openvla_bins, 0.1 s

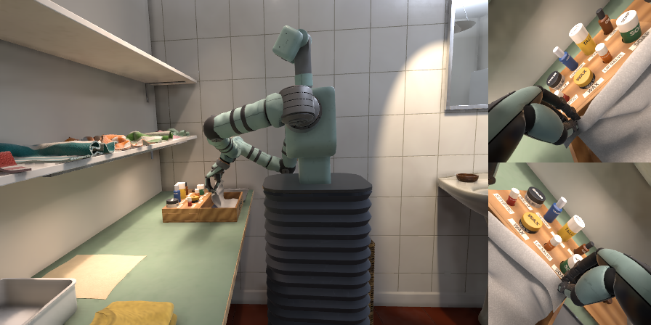R -131 89 1554, 7 99 14, -100 7 2, 0, tips 16 40 102, 18 49 106, 4 43 103. L -134 126 1370, 11 99 13, 99 -11 -3, 0, tips 12 -41 101, 20 -47 105, 2 -48 105. Base. Camera 438, -4 -99 -14

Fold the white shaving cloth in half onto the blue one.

125 133 129 128 129 129 0 128 128 128 128 128 128 128 128 128 124 133 128 128 129 130 0 128 128 128 128 128 128 128 128 128 128 128 128
